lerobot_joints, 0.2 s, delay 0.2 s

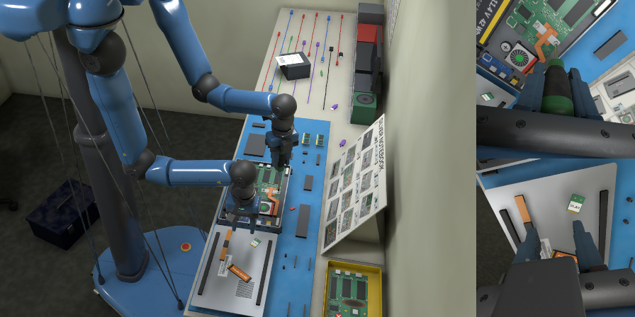R joints 5 1 104 0 -105 -95, 436 -249 109, 0 0 -100, 100 -1 0, 44. L joints -27 23 86 0 -109 -30, 512 -6 171, 0 0 -100, 84 54 0, 30. Torso joints 835. Base. Camera 624 -1194 1259, -15 73 -67, 98 20 -1
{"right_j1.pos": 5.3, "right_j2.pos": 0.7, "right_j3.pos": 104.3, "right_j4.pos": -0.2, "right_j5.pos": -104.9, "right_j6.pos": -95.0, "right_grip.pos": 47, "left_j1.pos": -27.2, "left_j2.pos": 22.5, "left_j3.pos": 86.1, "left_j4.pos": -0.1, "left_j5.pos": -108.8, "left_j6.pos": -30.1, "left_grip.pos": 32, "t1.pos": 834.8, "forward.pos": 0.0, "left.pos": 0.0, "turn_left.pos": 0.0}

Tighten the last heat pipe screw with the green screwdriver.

{"right_j1.pos": 5.2, "right_j2.pos": 0.6, "right_j3.pos": 104.4, "right_j4.pos": -0.2, "right_j5.pos": -104.9, "right_j6.pos": -95.0, "right_grip.pos": 47, "left_j1.pos": -26.9, "left_j2.pos": 22.6, "left_j3.pos": 86.0, "left_j4.pos": 0.1, "left_j5.pos": -108.8, "left_j6.pos": 24.6, "left_grip.pos": 21, "t1.pos": 834.8, "forward.pos": 0.0, "left.pos": -0.2, "turn_left.pos": 0.0}
